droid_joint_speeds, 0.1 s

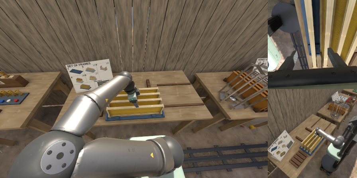R joints -100 50 -96 130 37 62 72, 350 105 230, 0 -29 -96, 100 0 0, 80. Torso joints 573. Base. Camera 9 145 762, 64 -4 -77, -6 -100 0

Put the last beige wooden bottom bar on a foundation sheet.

done
